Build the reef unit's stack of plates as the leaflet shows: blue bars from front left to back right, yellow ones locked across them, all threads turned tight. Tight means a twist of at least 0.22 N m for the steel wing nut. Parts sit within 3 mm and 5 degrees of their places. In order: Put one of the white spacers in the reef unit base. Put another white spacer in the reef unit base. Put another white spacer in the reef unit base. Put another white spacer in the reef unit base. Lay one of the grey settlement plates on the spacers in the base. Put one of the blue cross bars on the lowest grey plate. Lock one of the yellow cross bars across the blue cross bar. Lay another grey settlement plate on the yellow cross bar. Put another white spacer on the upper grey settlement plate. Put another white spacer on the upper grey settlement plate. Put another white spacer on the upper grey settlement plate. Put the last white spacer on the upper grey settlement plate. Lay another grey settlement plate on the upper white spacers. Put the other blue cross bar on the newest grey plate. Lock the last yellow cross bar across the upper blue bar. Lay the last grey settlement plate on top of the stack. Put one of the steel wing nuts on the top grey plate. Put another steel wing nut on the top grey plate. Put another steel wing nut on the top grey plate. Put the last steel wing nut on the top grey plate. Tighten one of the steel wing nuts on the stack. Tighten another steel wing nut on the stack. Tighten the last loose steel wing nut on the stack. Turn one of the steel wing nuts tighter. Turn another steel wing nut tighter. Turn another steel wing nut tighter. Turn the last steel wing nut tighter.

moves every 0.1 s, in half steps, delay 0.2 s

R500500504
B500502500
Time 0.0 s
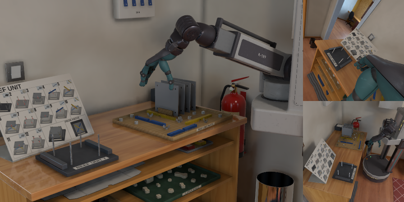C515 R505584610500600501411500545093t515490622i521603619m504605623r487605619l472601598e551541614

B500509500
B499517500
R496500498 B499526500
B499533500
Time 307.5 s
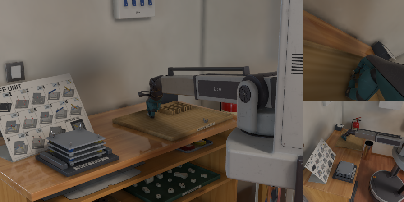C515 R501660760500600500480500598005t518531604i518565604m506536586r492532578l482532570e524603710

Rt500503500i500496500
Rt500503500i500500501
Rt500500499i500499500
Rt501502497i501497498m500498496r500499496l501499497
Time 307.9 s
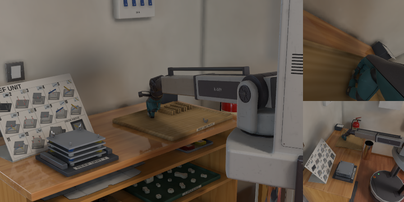C515 R501661760500600499480501598001t517533604i518561604m506536586r492532578l482532570e524603710

Rt501502498l501499496
Rt500504499i500496499m500498496r500499496l502499496
Ri500496499m500498496r500499496l501499496
Rt500503499m501499496r500499496l501499496
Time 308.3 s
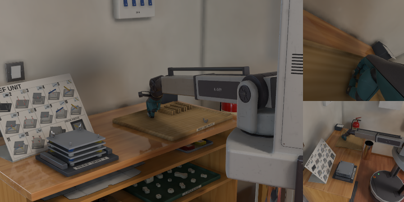C515 R501661760500600499480501598000t518534603i519560603m506535583r492531576l482532568e524603710

Rm501499496r500499496l501499496
Rm500499496r500499496l501500497
R502500498m500499496r500499496l501500498
R499484492500498500500
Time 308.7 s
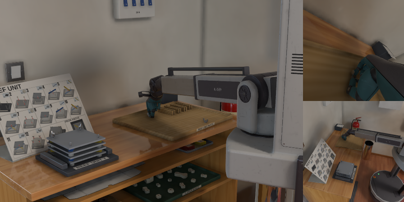C515 R501661760500600499480501598000t518535604i519560603m507534579r492530572l483530563e524603710

R493466481500492500500m500500497r500500496l500501498
R481464452500482500500t500501499i501497499l500501500
R467472425500472500500m500500501r499501499l500501502
R461474411500466502500m500500503r499500501l500500503
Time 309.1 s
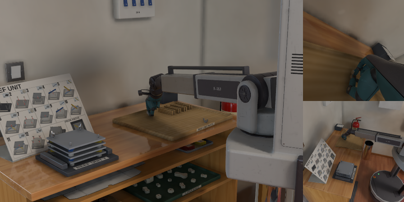C515 R500658759501600499478501598000t518535604i519560604m507533575r492529569l484530560e524600708

R461474409500464502500m500501503l500500503
R459474407500464502500m500501502l501500503
R459474405500464502500i500496498l501500502
R459476405498462500500m500500499l501500501
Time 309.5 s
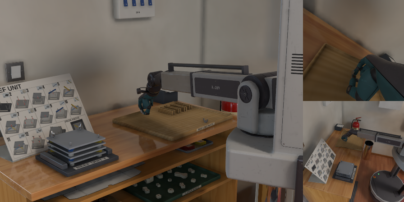C515 R492651741500600500455500589000t518535604i519561604m507533576r492529569l483531561e523595694

R459478407498462500500t500502499i500495498r500500497l501500500
R457476407498464502500m500499497l501500499
R459476407498464502500r500500496l501500499
R459478407500462502500m500500497l501500499
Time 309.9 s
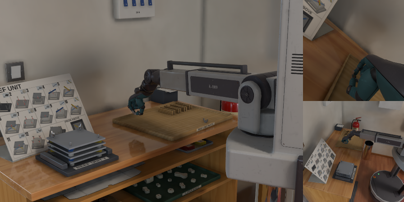C515 R482646720501600500432500573000t518535604i519560604m507533576r492529570l483531561e521590679

R459482407498464502500i501496497m500500498r500500497
R457482405498464502500
R459482405498462500500
R459482405498462500500
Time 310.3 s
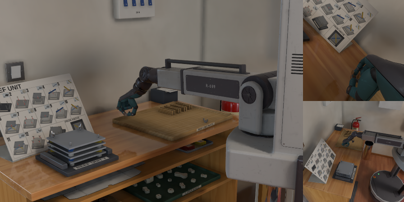C515 R472641700500600500415500552000t518535604i519560604m507533573r492529567l483531559e517586666

R457484407498464502500
R457486405498462502500
R457488405498462502500
R457488405498464502500
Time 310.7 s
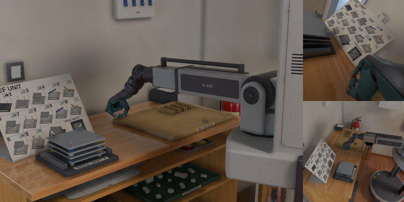C515 R463637679500600500404500527000t518535604i519560604m507533573r492529567l483530559e512583655

R459488407498464500500
R459490407498462500500
R457490405498462502500
R455492404498462502500
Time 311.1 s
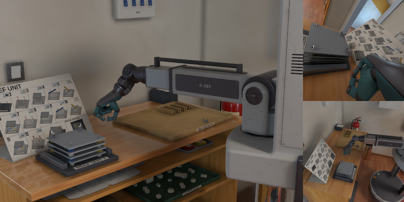C515 R453634658500600500400500499000t518535604i519560604m507533573r492529567l483530559e504581644

R455494404498462500500
R455494404498462500500
R457494405498464502500
R457494403498462502500
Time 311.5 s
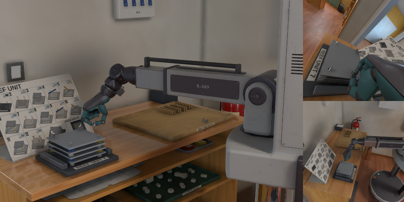C515 R443632637500600499404500471000t518535604i519560604m507533573r492529567l483530559e494579633

R457496405498462500500
R459498411498466500500
R462502419498468500500
R476514446498478500500
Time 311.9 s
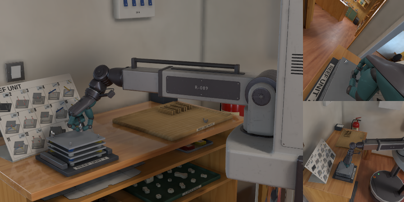C515 R434631616501600499416500445000t518535604i519560604m507533573r492529567l483530559e481578622

R488524473498490502500
R499520492
hold
hold
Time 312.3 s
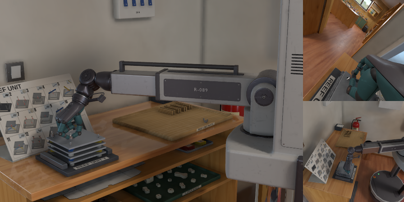C515 R427634604501600498427499432000t518535604i519560604m507533573r492529567l483530559e473580615

hold
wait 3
R502498502
hold
hold
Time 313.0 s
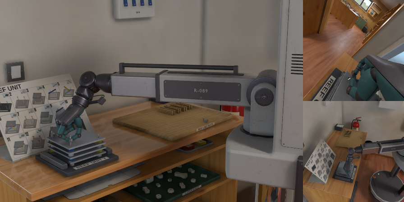C515 R427635604500600498427499432000t518535604i519560604m507533573r492529567l483530559e473581615

hold
R504502500500498498500
R504506500
R502508500
R502508500
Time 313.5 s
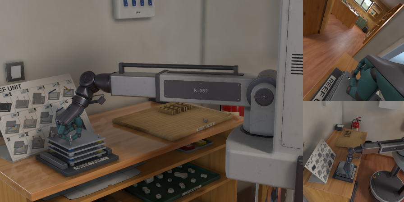C515 R428635604501600498427500431000t518535604i519560604m507533573r492529567l483530559e472581615

R502510500
R502510500
R502508500
R504506500
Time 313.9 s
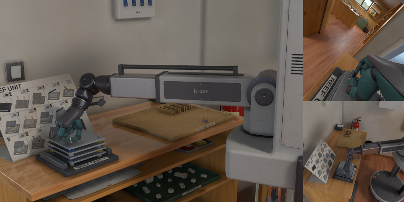C515 R427637604501600498427500431000t518535604i519560604m507533573r492529567l483530559e472583615

R504504500
hold
hold
hold
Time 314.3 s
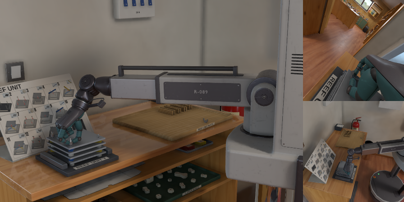C515 R428638604501600498427500431000t518535604i519560604m507533573r492529567l483530559e472584615

R502502500t500501499i500498500
Rt500499500i500499500r500500501l500500499
Ri500501500r500500501l500501500
Rt500499500r500500499l500500501
Rt500499500i500501500r500500499l500500501
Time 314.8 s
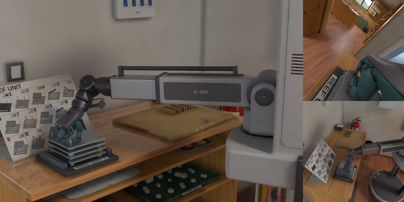C515 R427638603502600498427500431000t518535604i519560604m507533573r492529567l483530559e472584615

Rt500498500i500501500
Rt500495500i499505500m500500501r500500501
Rt500494501i499507500m500501507r500500503l500501504
Rt500496500i499505501m500501505r499502505l500501508
Rr499502505l500501506
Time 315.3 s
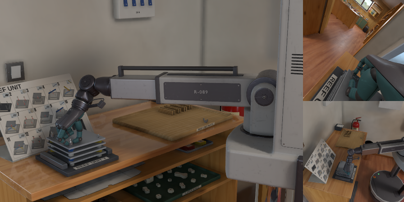C515 R427638604501600498427500431004t518530604i518564604m507533573r492529568l482531559e472584615

R504498500m499501506r499502505l500501504
R504478502500502500500l500501502
R509456511500506500500m500501506r500500502l500501502
R527460542500518500500m500501503r500500502l500501502
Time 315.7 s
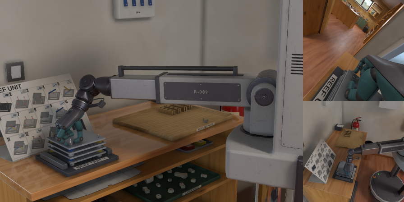C515 R428638604502600498427500432009t518527604i518568605m507534581r491531575l482532566e472584615

R547474574500532500500m500501503
R556484588500538500500m500501502r500500502l500500502
R559488593500540500500m500502502
R559492597500542500500l500500503
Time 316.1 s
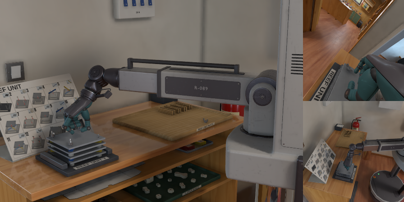C515 R434630615501600498416500445009t518527604i518568605m507535585r491531577l482533568e480578620

R559492595502542500500
R559492595502542498500
R559494595502542498500
R563494595502542500500
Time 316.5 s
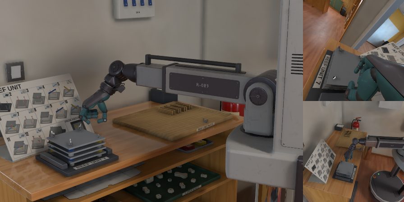C515 R447628635500600497403500474010t518527604i518568605m507537587r491531579l482532570e496576630

R565494593502542500500
R567496591502542498500
R570496589502544498500
R572498588502544498500
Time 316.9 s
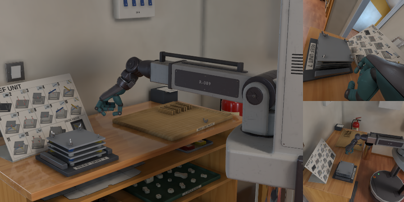C515 R460626656500600497400500506010t518527604i518568605m507537587r491531579l482532571e510575639

R574500584502542498500
R576500582502544500500
R580500580502544500500
R583502576502544498500
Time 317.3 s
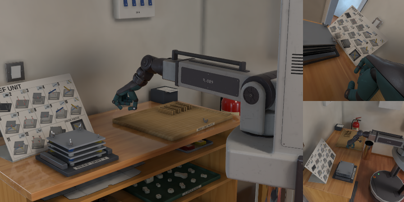C515 R474626672500600498406501534010t518527604i518568605m507537587r491531579l482532571e522574647

R585504575502544498500
R587506573502544498500
R589508569500544498500
R591508567500544498500
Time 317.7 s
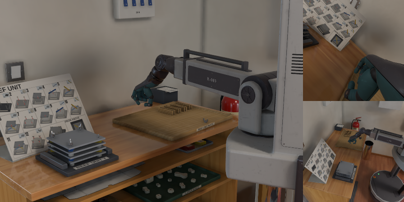C515 R494626691499600499425500566010t518527604i518568605m507537587r491531579l482532571e535574652

R592508563502542498500
R596510559502542496500
R598512557500542496500
R598514555500542498500
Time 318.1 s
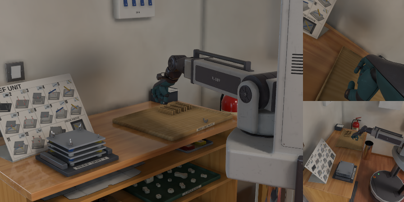C515 R514627705499600499450500587010t518527604i518568605m507537587r491531579l482532571e546576658

R598514553502542498500
R600514552502542498500
R602514552500542498500
R600516552500542496500
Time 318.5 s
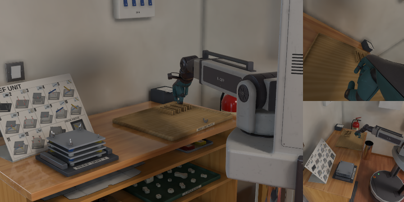C515 R535630717499600499480501598010t518527604i518568605m507537587r491531579l482532571e556578664

R599520549500542496500
R589534545500538498500
R579550540500534498500
R560566531500526498500
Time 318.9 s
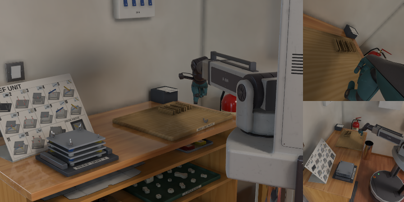C515 R554633727500600499507501600010t518527604i518568605m507537587r491531579l482532571e566580673

R541576521500516498500
R521570510500508498500
R510552503
R504528500
